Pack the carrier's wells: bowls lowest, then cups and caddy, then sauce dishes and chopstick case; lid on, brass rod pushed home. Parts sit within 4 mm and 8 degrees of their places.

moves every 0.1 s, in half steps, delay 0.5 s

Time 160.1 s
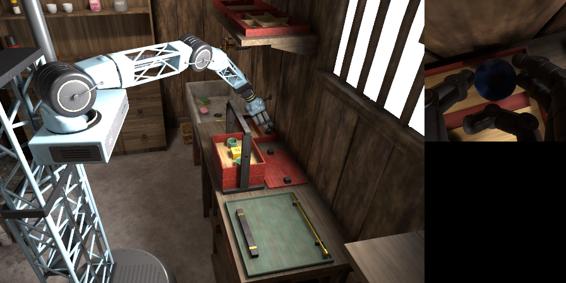C533 R576715613554584492487499401057t500459676i530531678m500540679r470475626e482591540

R500498500
hold
R500496500
hold
hold
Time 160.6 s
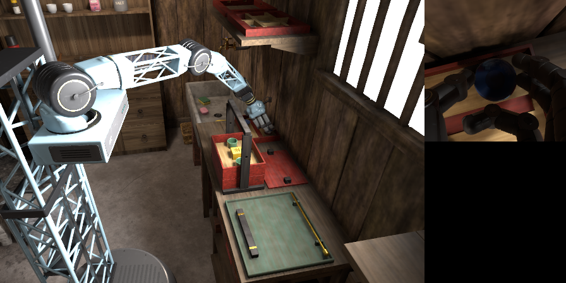C533 R576716613555583493488500401057t500459676i530531678m500540679r470475626e481592541

hold
R497508497
R498514494
R498520494
R501516498
R498512499
hold
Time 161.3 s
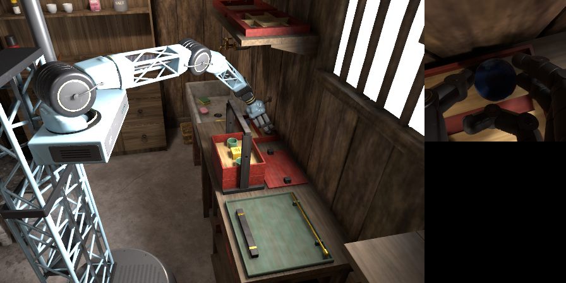C533 R576716613555583493488500401057t500459676i530531678m500540679r470475626e481592541

hold
hold
Rt500490500m500507500
Rt500489500m500508500
Rt500488500m500509501
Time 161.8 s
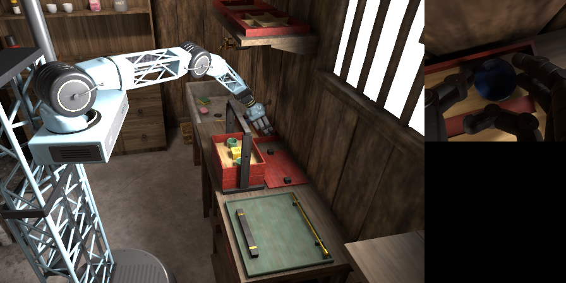C533 R576720612555583493488500401057t500459676i530531678m500540679r470475626e481595541

Rt500495500m500506500
Rt500501499m500501499
Rt500504499m500499499
Rm500498499
Rm500499500
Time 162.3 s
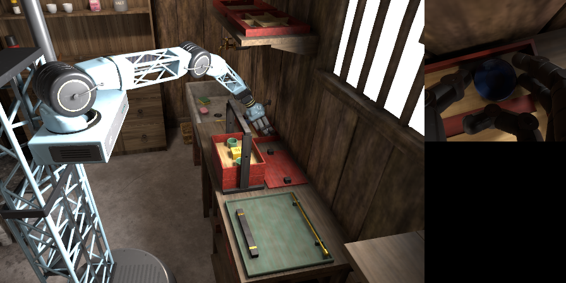C533 R575720612555583493488500401072t500451676i530531678m500546679r470475626e481595541

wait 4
R500500500
hold
hold
R494476500
R490454501
R490440503
R490454501
